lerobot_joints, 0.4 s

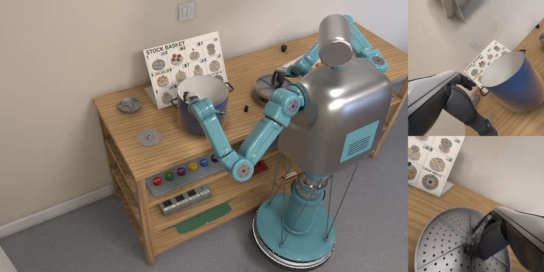R joints 107 23 -120 127 39 -77 138, 445 -57 917, 9 24 -97, 96 -27 2, 19, tips 15 23 125, 15 71 125, 7 43 74. L joints -12 44 81 122 90 -97 -18, 292 520 1092, 34 -6 -94, -92 16 -34, 96, tips 15 12 123, 21 -106 124, 4 -106 125. Torso joints 297. Base. Camera -748 1096 2128, 61 -37 -70, -50 -87 3
{"right_j1.pos": 106.8, "right_j2.pos": 23.2, "right_j3.pos": -120.2, "right_j4.pos": 126.8, "right_j5.pos": 39.4, "right_j6.pos": -77.1, "right_j7.pos": 138.0, "right_grip.pos": 20, "right_thumb_x.pos": 15.5, "right_thumb_y.pos": 23.0, "right_thumb_z.pos": 124.8, "right_index_x.pos": 15.3, "right_index_y.pos": 70.9, "right_index_z.pos": 125.0, "right_middle_x.pos": 6.5, "right_middle_y.pos": 43.0, "right_middle_z.pos": 73.9, "left_j1.pos": -12.3, "left_j2.pos": 44.1, "left_j3.pos": 80.7, "left_j4.pos": 121.8, "left_j5.pos": 90.2, "left_j6.pos": -96.9, "left_j7.pos": -18.3, "left_grip.pos": 100, "left_thumb_x.pos": 15.1, "left_thumb_y.pos": 12.0, "left_thumb_z.pos": 123.1, "left_index_x.pos": 21.2, "left_index_y.pos": -105.6, "left_index_z.pos": 124.2, "left_middle_x.pos": 4.1, "left_middle_y.pos": -106.2, "left_middle_z.pos": 125.3, "t1.pos": 296.5, "forward.pos": 0.0, "left.pos": 0.0, "turn_left.pos": 0.0}

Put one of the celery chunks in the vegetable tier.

{"right_j1.pos": 116.3, "right_j2.pos": 25.9, "right_j3.pos": -113.7, "right_j4.pos": 130.0, "right_j5.pos": 52.1, "right_j6.pos": -78.0, "right_j7.pos": 132.8, "right_grip.pos": 20, "right_thumb_x.pos": 15.8, "right_thumb_y.pos": 22.4, "right_thumb_z.pos": 124.8, "right_index_x.pos": 15.3, "right_index_y.pos": 70.7, "right_index_z.pos": 125.0, "right_middle_x.pos": 6.5, "right_middle_y.pos": 43.1, "right_middle_z.pos": 74.2, "left_j1.pos": -12.3, "left_j2.pos": 44.1, "left_j3.pos": 80.7, "left_j4.pos": 121.8, "left_j5.pos": 90.2, "left_j6.pos": -96.9, "left_j7.pos": -18.3, "left_grip.pos": 100, "left_thumb_x.pos": 15.1, "left_thumb_y.pos": 12.0, "left_thumb_z.pos": 123.1, "left_index_x.pos": 21.2, "left_index_y.pos": -105.6, "left_index_z.pos": 124.2, "left_middle_x.pos": 4.1, "left_middle_y.pos": -106.2, "left_middle_z.pos": 125.3, "t1.pos": 296.4, "forward.pos": -0.2, "left.pos": -0.2, "turn_left.pos": 0.0}
